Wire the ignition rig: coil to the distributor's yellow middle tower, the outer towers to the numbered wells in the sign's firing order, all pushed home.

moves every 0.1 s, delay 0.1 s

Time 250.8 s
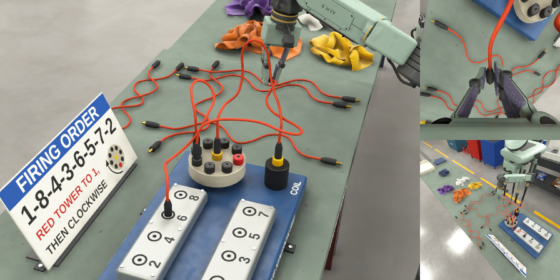C535 R541670575484599496402484494016e614636519

R507439485490532509500e508495499
R502440478490531509500e510495498
R497444470491529509500
R492447463491528510500
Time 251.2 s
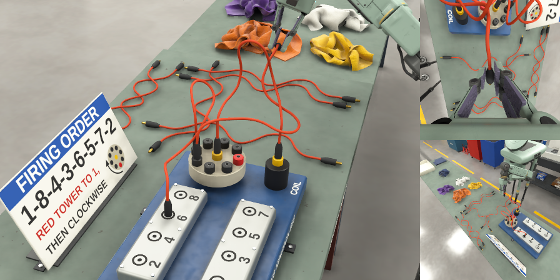C535 R543644568469595493412474540016e617633519

R487455456492524509500
R483460451492521509500
R479467448492518508500
R476472445492516508500
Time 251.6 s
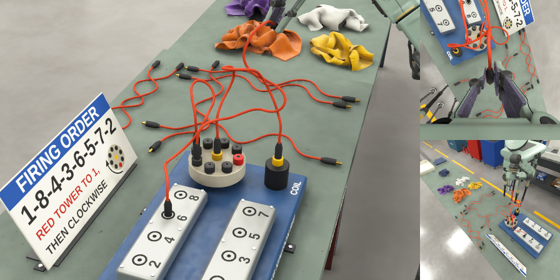C535 R537624547454589496437471572016e621633517

R474476443492513508500
R473480441492512508500e492502502
R474485441492511507500e491505502
R474490439492510508500e491503502
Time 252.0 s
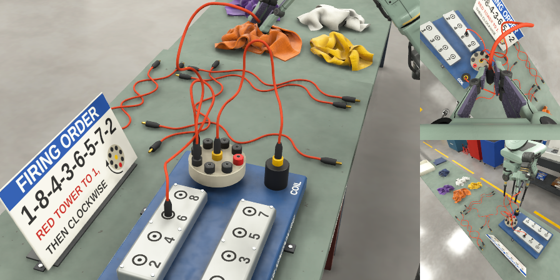C535 R528616527446584497453473584016e620632518

R476496437492510509500
R478502437491510510500
R482511436491511510500
R487520438492510511500
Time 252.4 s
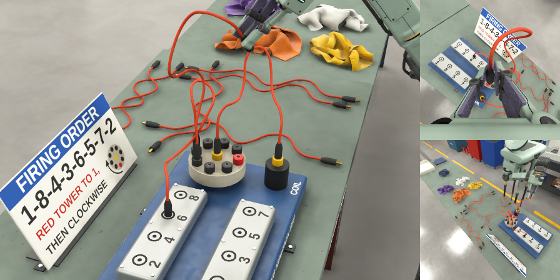C535 R518615498435576498473479594016e617635518

R494531443492509511500
R500539447492509511500
R505546455494508511500
R510552460495507510500
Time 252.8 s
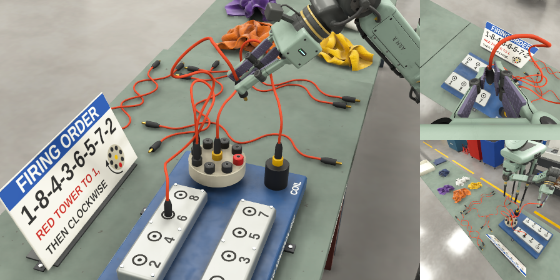C535 R518630477424565500488486598016e623651510

R514556467495506509500
R516557472495505509500
R516556476496505509500
R515557476496505508500e519555499
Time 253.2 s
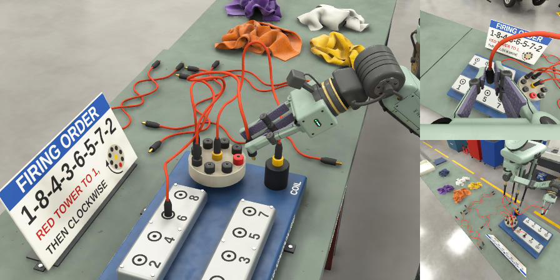C535 R523651465417556501496492600016e632669505

R514558476497505508500e513554504
R513558477497505508500e512549507
R509553479497505508500
R504546482497504507500
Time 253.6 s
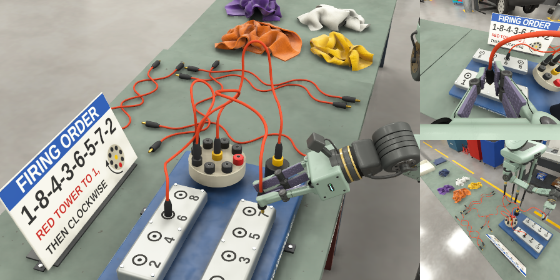C535 R529677455411544506505498600016e639695507

R496536488498503506500
R488526493499501505500
R477517499499500503500
R468513502500500502500
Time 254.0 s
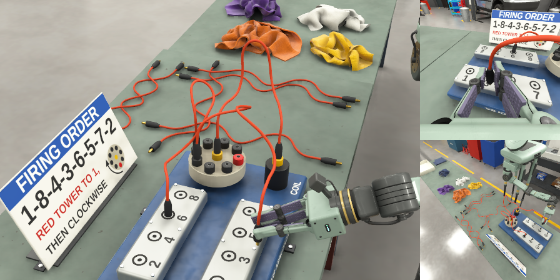C535 R526688451408538508508500600016e638701509

R468509503500500501500
R474506503500500501500
R486503501
hold
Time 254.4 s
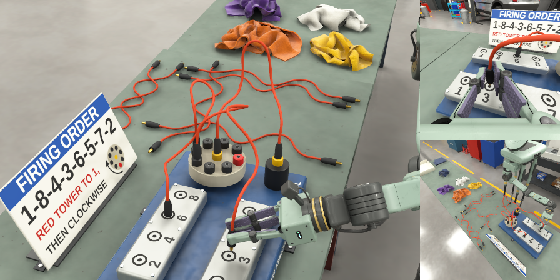C535 R514692452407536508509500600016e629700510

hold
hold
hold
hold
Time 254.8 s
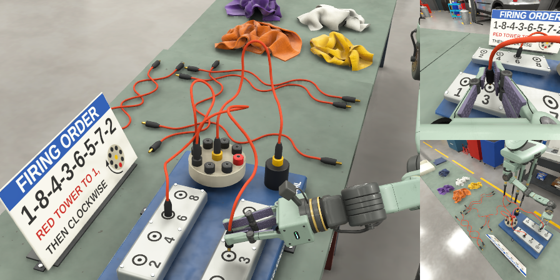C535 R514692452407536508508500600016e629700510

hold
R500504500
R500508500499500500500
R500509500
R500507500
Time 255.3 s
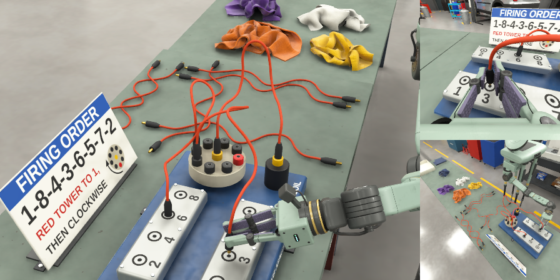C535 R514694452407536507508501600016e629701511

R500507500
R500507500
hold
hold
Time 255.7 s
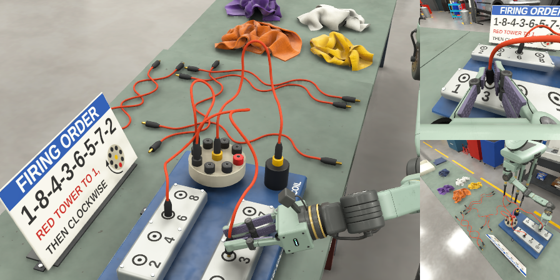C535 R514696452407536507508501600016e629702511

hold
R500504500
R500506500
R500506500
hold
R499505500500500499500
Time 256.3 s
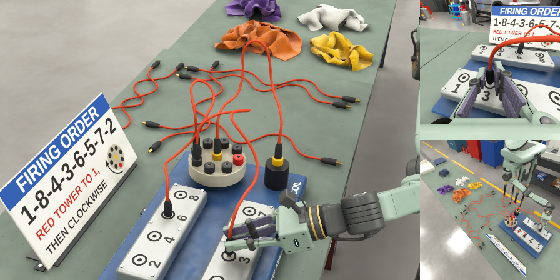C535 R514697452407535507508502600016e629703511

hold
R499507500
R498514500500500497500
R497523499500500495500
R497526499501499494500
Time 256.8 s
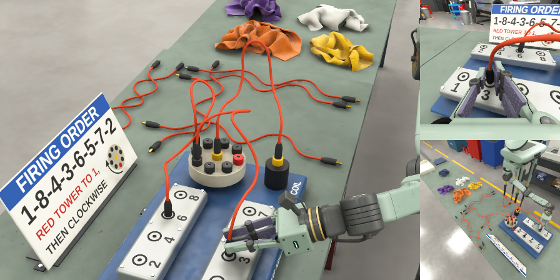C535 R514698452407536507508502600016e629703512

R497532498501499493500
R497533498
R497530498
hold
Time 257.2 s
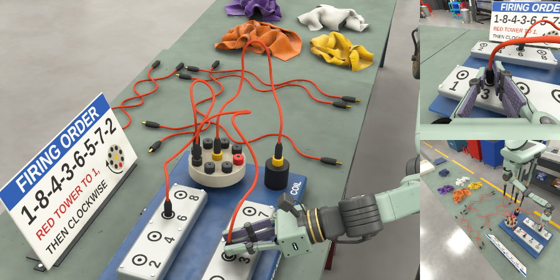C535 R514699452407537507508501600016e629703512

R497529498500500494500
R498520499500500496500
R499510500500500498500
R500503500500500499500
R500498500499500501500
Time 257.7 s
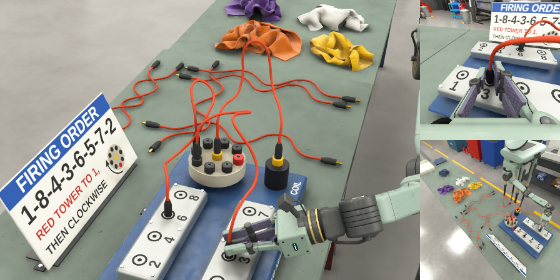C535 R514699452407537507508501600016e629703512

R500497500
hold
hold
R501497500500500501510
R501497500500500501507
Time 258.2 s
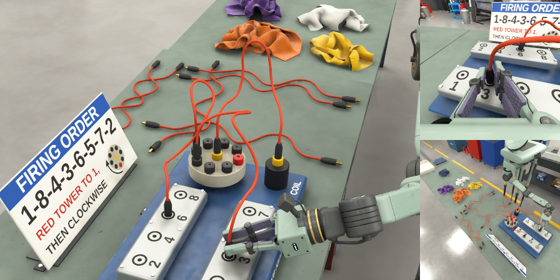C535 R514699452407536507508501600016e629704512

hold
hold
R506499500
R518492499
